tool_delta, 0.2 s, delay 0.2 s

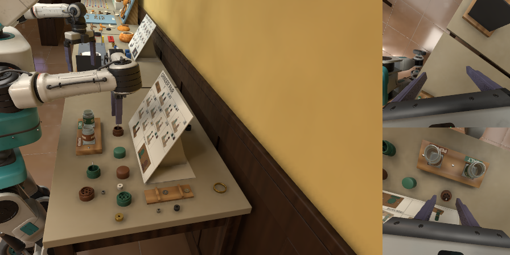R -251 607 1047, -2 100 -1, -44 0 90, 63. L -486 510 1351, 0 100 0, 52 0 86, 128. Base. Camera 693, 6 51 86, 99 -11 0

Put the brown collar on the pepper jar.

R495502508500497499500 L500500500
